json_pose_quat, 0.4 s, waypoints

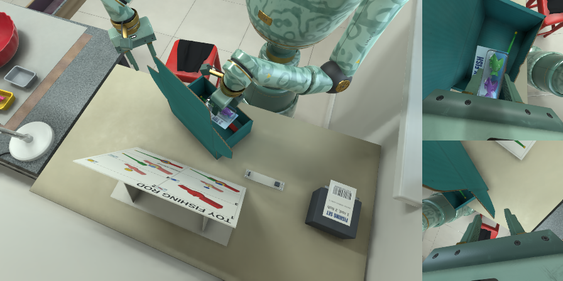R 529 -116 1023, 0 12 -99, 96 -27 -4, 51. L 415 105 924, 14 -23 -96, -98 -20 -9, 43. Base. Camera 670 422 1581, -22 -34 -92, -78 62 -4
{"right": {"position": [0.529, -0.116, 1.023], "rotation": [0.048, -0.795, -0.603, -0.034], "gripper": 0.051}, "left": {"position": [0.415, 0.105, 0.924], "rotation": [0.044, 0.763, -0.633, 0.125], "gripper": 0.043}, "base": [0.000, 0.000, 0.000]}

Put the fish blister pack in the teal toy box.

{"right": {"position": [0.529, -0.116, 1.024]}, "left": {"position": [0.441, 0.051, 0.917], "rotation": [0.049, 0.714, -0.687, 0.124], "gripper": 0.040}}
